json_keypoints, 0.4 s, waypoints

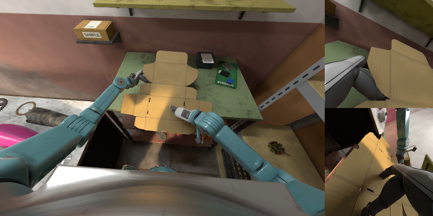R 447 -86 817, 53 -16 -83, 38 92 7, 96, tips 18 -10 123, 19 104 124, 4 106 125. L 667 99 862, 18 -89 -42, -98 -20 0, 57, tips 13 -12 124, 21 -84 125, 4 -84 125. Base. Head 4 57. Camera 140 5 1339, 54 4 -84, 7 -100 0
{"right": {"points": [383.0, -67.0, 916.8, 424.3, -139.1, 812.6, 468.9, -32.3, 821.0], "thumb": [17.8, -10.4, 123.4], "index": [18.6, 104.1, 124.2], "middle": [4.0, 106.1, 125.2]}, "left": {"points": [645.5, 205.4, 912.5, 629.5, 90.9, 862.4, 704.9, 106.2, 862.4], "thumb": [13.5, -12.0, 124.4], "index": [21.0, -84.0, 125.2], "middle": [4.2, -83.9, 125.1]}, "base": [0.0, 0.0, 0.000], "head": [0.070, 0.998]}

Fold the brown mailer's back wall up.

{"right": {"points": [380.8, -58.5, 899.1, 425.8, -141.2, 804.8, 471.5, -34.6, 804.5], "thumb": [15.1, -12.3, 123.3], "index": [26.1, 106.4, 123.2], "middle": [4.0, 106.3, 125.3]}, "left": {"points": [611.2, 183.5, 918.3, 567.6, 69.1, 885.9, 648.3, 66.8, 886.0], "thumb": [16.7, -7.7, 124.4], "index": [21.0, -84.5, 125.5], "middle": [4.2, -83.7, 124.8]}, "base": [0.0, -0.2, 0.000]}
